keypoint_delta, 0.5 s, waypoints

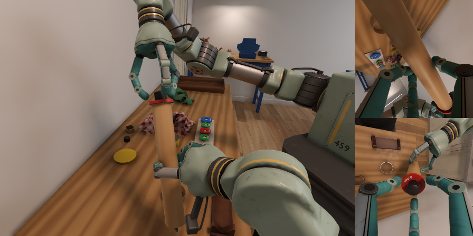R -36 145 410, 14 87 -47, -66 -27 -70, 56, tips 0 -36 146, 32 17 147, -29 18 146. L 8 286 337, -44 47 76, -89 -10 -45, 26, tips 0 47 146, 5 -6 143, -5 -6 143. Base. Camera 513, 1 46 89, 100 -3 0

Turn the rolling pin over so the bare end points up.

R525498576498514532495502494t500492500i506504500m491504500 L501499500503500501495499497t500471492i477516480m522516480 B500500500
